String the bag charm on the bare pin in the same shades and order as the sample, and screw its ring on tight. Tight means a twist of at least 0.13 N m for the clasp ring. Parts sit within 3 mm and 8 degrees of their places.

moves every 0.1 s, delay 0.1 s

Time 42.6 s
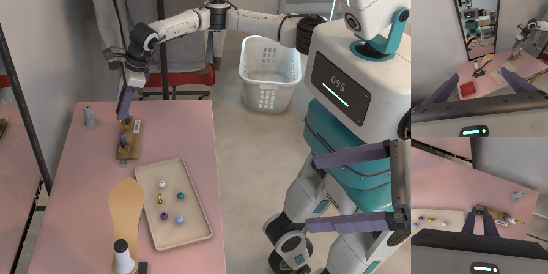C541 R436705510466594491476501597021e509653571 L548636375416548524524495597128e644668350

R497518504
R499511500
R500505500
R500502500
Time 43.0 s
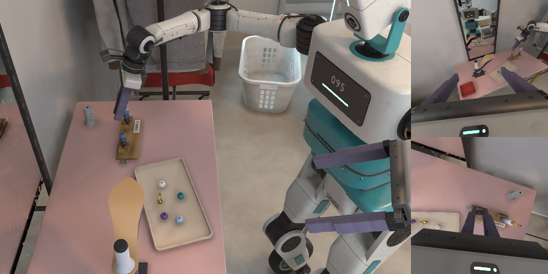C541 R434710513466594493478500597021e509654572 L548636375416548524524495597128e644668350

R500501500
hold
hold
R500503500499500501500
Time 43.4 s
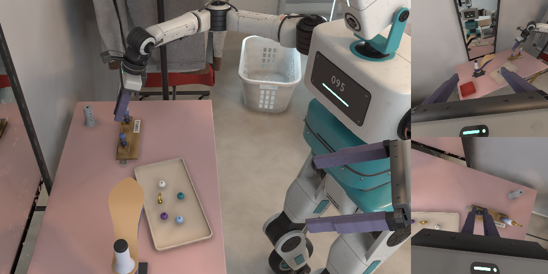C541 R434711513466594493478500597021e509655572 L548636375416548524524495597128e644668350

R500507500
R500510500
R500512499
R500519499
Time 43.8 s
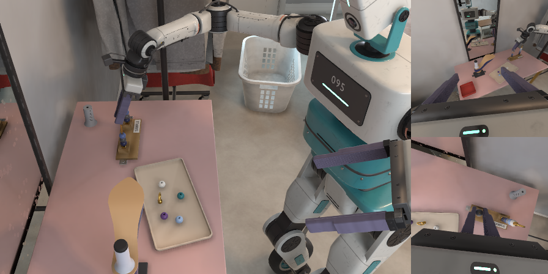C541 R434714513466594492478500597021e510656573 L548636375416548524524495597128e644668350

R500525500
R500525500
R500519500500500500513
R500510500
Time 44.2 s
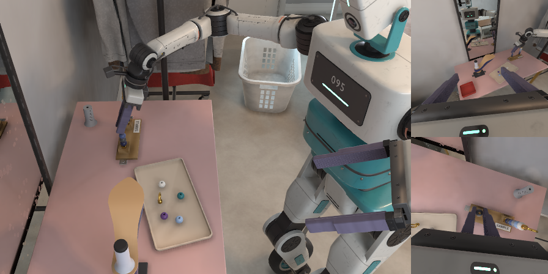C541 R434724513466594492478500597021e510659572 L548636375416548524524495597128e644668350

R500503500
hold
hold
hold
R500491500
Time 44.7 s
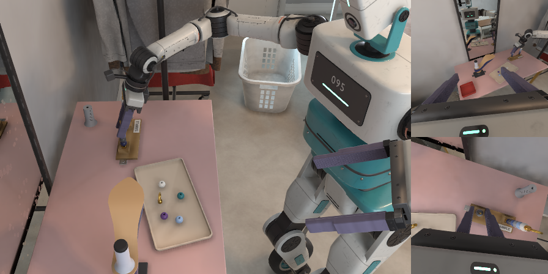C541 R434725513466594492478500597034e510660572 L548636375416548524524495597128e644668350

R500481500
R500467500
R502459497500499500500
R512467482500494500500
